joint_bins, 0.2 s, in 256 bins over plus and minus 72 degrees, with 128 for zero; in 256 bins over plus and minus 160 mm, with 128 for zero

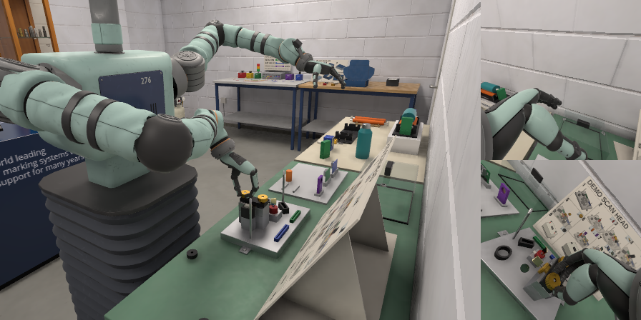R joints 83 7 -86 109 84 -125 159, 320 110 106, 0 0 -100, 100 4 0, 10, tips 5 28 103, 23 52 106, 5 49 104. L joints 76 130 -88 111 -45 22 -158, 409 511 341, 49 -59 -64, -77 -64 0, 81, tips 13 9 104, 18 -86 105, 4 -88 105. Torso joints 315. Base. Camera 682 -500 469, -49 80 -36, 86 52 -2

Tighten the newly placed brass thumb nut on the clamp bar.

128 128 128 128 128 128 128 31 118 113 133 130 139 132 129 134 130 128 128 128 128 128 128 128 255 128 128 128 128 128 128 128 128 128 128 128 128 128
